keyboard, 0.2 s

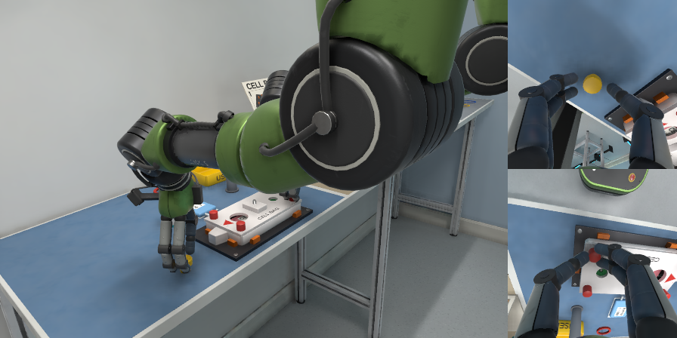R 74 345 777, -3 100 -7, -47 -8 -88, 7, tips 0 -12 144, 12 11 145, -12 12 145. L -141 366 570, -1 100 -5, 14 5 99, 42, tips 0 30 146, 12 -29 146, -12 -29 147. Base. Camera 1248, -2 34 94, 100 5 0

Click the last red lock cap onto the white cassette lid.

R> x7 L> f1
